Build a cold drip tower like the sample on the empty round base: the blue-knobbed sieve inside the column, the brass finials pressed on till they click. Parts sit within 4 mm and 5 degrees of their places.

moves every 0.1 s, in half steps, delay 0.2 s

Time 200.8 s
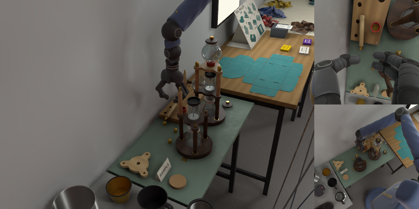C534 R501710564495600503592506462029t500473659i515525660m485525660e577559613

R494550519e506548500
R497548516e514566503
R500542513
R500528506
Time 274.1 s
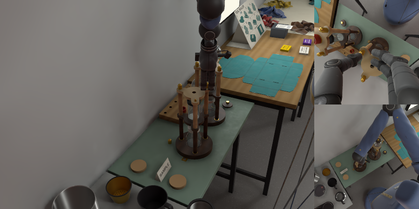C534 R538659522502596528492528404024t500476676i515523678m485523678e557511580

R501498497501500497500
R502500499
R501504497
R501506497
R501510497
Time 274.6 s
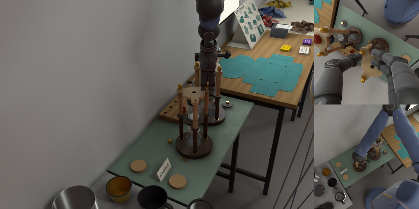C534 R538660522503596528492529404024t500476676i515523678m485523678e557511580

R501514497
R501518497
R502524499
R502530499
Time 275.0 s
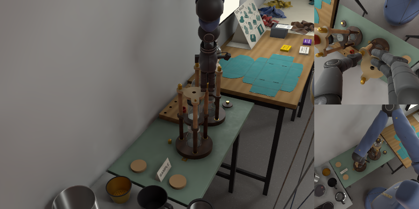C534 R538661522503596529492529405025t500476676i515523678m485523678e556513579

R501532497t500501502
R501532497
Rt500502503
hold
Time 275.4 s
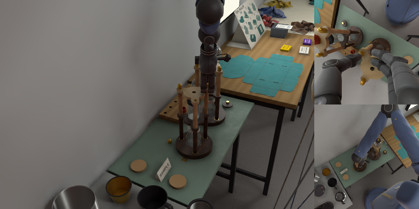C534 R538662522503595531492531405026t500475675i515523678m485523678e554514577

Rt500503503
hold
R504526499t500504503
R505512496t500504503
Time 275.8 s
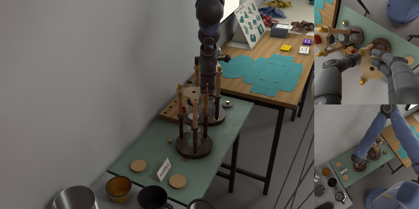C534 R538662522503595532492532406026t500474676i515523678m485523678e554514577

R505498496489500500500t500504503
R503482497t500504502
R504474501487500500500
R506474506482500502500t500501499e551488569
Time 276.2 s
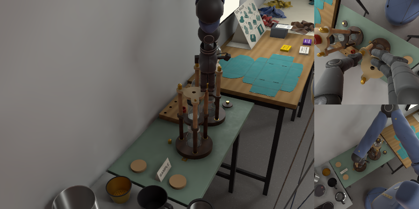C534 R538660522503595530492530405022t500478679i515523678m485523678e556512580

R507480512478500504500t500498498e563494586
R504488516475500503500t500497498
R502496516475500503500
R502504516475500503500
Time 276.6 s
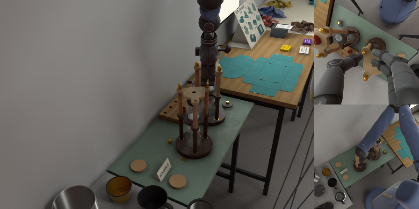C534 R539656525502599515492515402023t500478677i515523678m485523678e568511596

R502510516477500502500
R501516515481500501500
R501522508485500501500
R501526502
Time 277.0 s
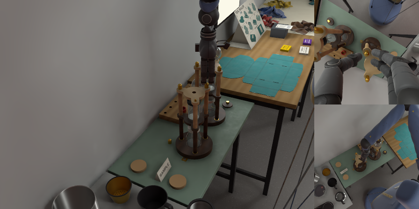C534 R539659529501600499492499400024t500476677i515523678m485523678e582517612

R501524497
hold
hold
hold
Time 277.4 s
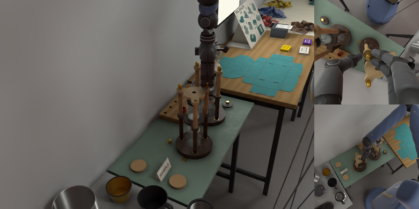C534 R539664529501600495491495400024t500476677i515523678m485523678e583522614

hold
hold
hold
hold
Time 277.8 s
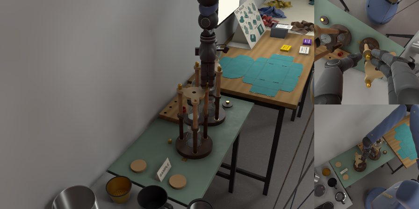C534 R539663529500600495491495400024t500476677i515523678m485523678e583522615

R501498497
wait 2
R501502496t500503500i500498500m500497500
R499504496t500506500i500495500m500495500
R499502496m500495500
Rt500506500i500495500m500495500
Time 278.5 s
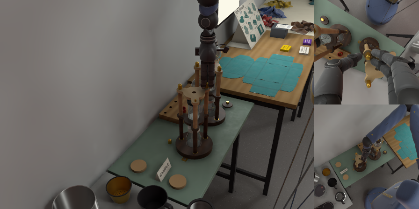C534 R539664529500600495491495400022t500478677i515522678m485522678e583523615

Rt500506500i500495500m500495500
Rt500506500i500495500m500495500
Rt500503500i500495500m500495500
Rt500500499i500500499m500494500
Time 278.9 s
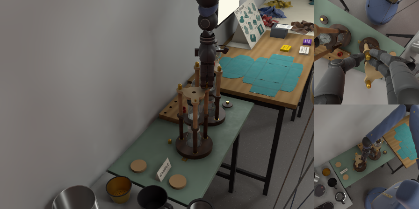C534 R539664529500600495491496400009t500485677i515516678m485516678e583523615

Ri500501499m500494499
Rm500493499
Rt500505499i500497500m500498499
Rt500508498i500494499m500496498
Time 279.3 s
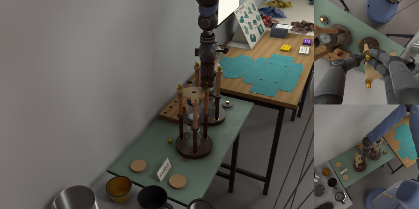C534 R539664529500600495491495400008t500484677i515516678m485512679e583523615

R502494495
R501490496m500494497e505490502
R501490497
R501494497
hold
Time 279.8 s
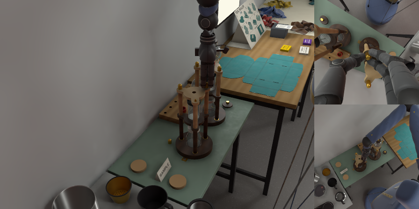C534 R539663529500600495491495400005t500486677i515515678m485512679e583521614

hold
R501504497
R501508497
R501506497
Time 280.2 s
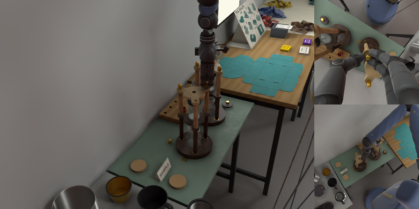C534 R539664529500600495491496400005t500486677i515515678m485512678e583521614

hold
Rt500507497i500495498
Rt500508497i500494498m500494498
Rt500506497i500495498m500495498
Rt500502499i500499499m500498499
R501498497t500499500i500501500m500501500
Rt500498500i500502500m500502500
Rt500496500i500503500m500503500
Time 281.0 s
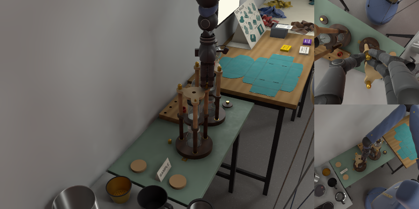C534 R539664529500600495491495400007t500485677i515516678m485513678e583522614

R501496496t500495500i500505500m500505500
R501492496t500488500i500513500m500514500
R501478497t500488500i500513500m500514500
R501466497t500491500i500507500m500510500
R492460496500502500500m500504500
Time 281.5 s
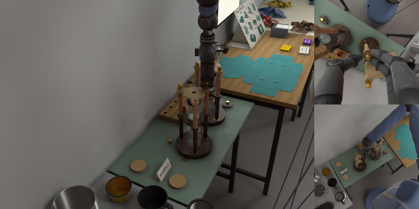C534 R539663529500600496491496400028t500474677i515526678m485524678e584521614

R477462496499506498500t500499500
R448466498501514496500e488480483
R423472498502524493500e473484474
R408482499501530491500e462500467
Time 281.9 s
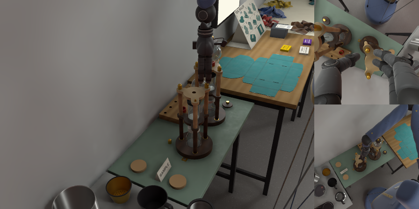C534 R533655529501600495486495401035t500470677i515528678m485528678e583516613

R404496499501534491500e455514463
R409510501503534490500
R415520501504534492500
R423532498504534492500
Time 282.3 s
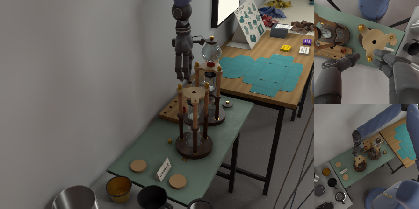C534 R513654530508600495462498407035t500470677i515528678m485528678e573517604

R429546498505534492500
R434566499506534494500e443560448
R441580496506532494500
R456592497505524496500
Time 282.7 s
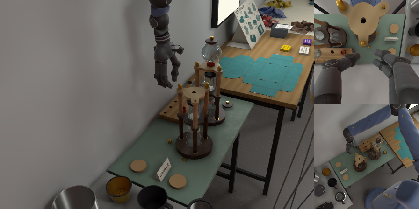C534 R497665530514599495440505420035t500470677i515528678m485528678e562528594

R471598496504516499500
R486604497e473576474
R496606495503502501500e476572475
R506606494e484576478
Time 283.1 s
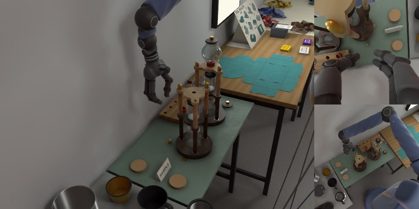C534 R489686530517598496430509429035t500470677i515528678m485528678e554545587

R514610493e490584484
R517598494e498570490
R525602493e501574491
R528596494e504574492
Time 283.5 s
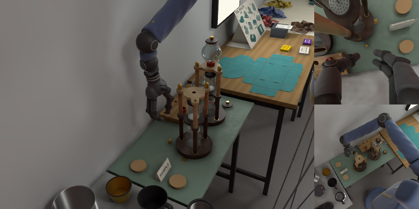C534 R491709529517599496430509429035t500470677i515528678m485528678e551560583

R526586495e503566490
R518564496e503548490
R507542495
R502520495
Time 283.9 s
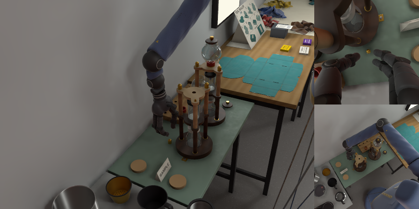C534 R496728528517599496430509429035t500470677i515528678m485528678e552573581

hold
hold
hold
hold
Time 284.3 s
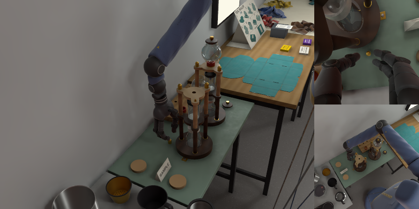C534 R496731528516599496430509429035t500470677i515528678m485528678e552575580

R501508497t500505500i500496500m500495500
R502520499t500506500i500495500
R502532499m500495500
R501536497t500506500i500495500m500494500
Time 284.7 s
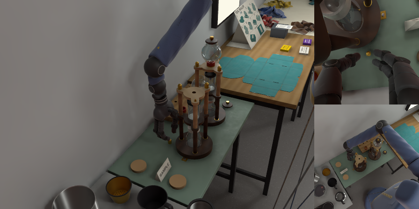C534 R497733528516599496430509429029t500474677i515525678m485525678e552577580

R501532497t500506500i500495500m500495500
R501522497t500506500i500495500m500494500
R499510498t500506500i500495500m500494500
R502502499t500505500i500495500m500494500
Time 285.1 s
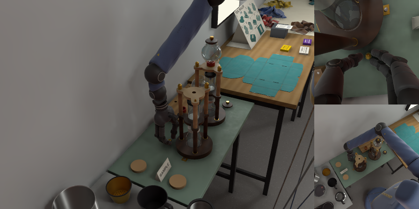C534 R497740528516599496430509429016t500481677i515520678m485519678e552583577

Rt500505500i500495500m500495500
Rt500501500i500499500m500495500
Rm500494500
Ri500501500
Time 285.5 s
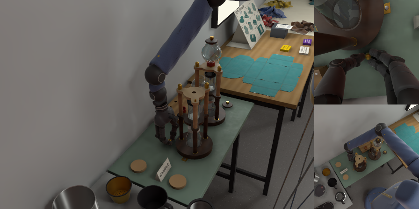C534 R497741528516599496430509429008t500485677i515516678m485514678e552583578

Rt500502499i500499499m500497499
Rt500506498i500497499m500497498
Rt500508496i500494498m500495497
R501496497t500510496i500493498m500494497
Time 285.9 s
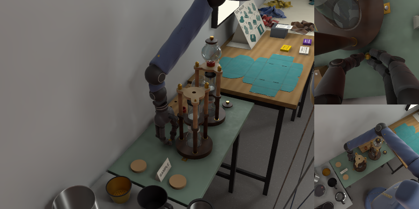C534 R497741528516599496430509429007t500484677i515516678m485511678e552583578

R499482496e497488497
R494462496t500508497m500494498e494476500
R485438493e492462501
R476418487e489452498
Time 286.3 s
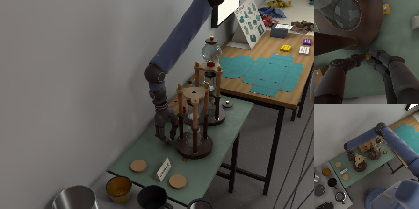C534 R496737528516599496430509429005t500486676i515515678m485511678e551580578

R471402485e489442498
R474398482e490438497
R479394482e490434497
R482392481e496436499
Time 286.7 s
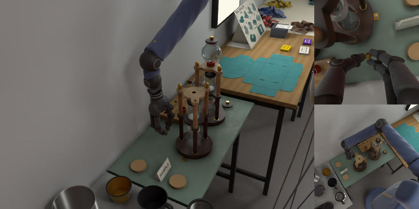C534 R490718526515599496430508429005t500486676i515515678m485511678e550567579

R489390481e496436501
R494390479e499436503
R503394478500502500500e504434505
R509392473498504501500
